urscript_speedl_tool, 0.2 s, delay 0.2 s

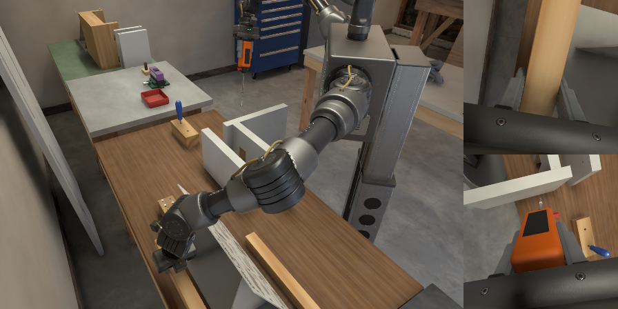R 53 507 1436, -6 92 -40, -85 -25 -46, 42. L -177 829 590, -18 94 29, 86 0 52, 38. Base. Camera 937, -1 59 81, 100 1 0

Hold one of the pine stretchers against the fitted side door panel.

speedl(in_tool([-0.007, -0.070, 0.052, -0.02, 0.59, 0.77]), a=5) # right
rq_move(181) # right
speedl(in_tool([0.099, 0.007, -0.257, -0.01, -0.01, 0.01]), a=5) # left
rq_move(190) # left
set_base([0.000, 0.000, 0.00])
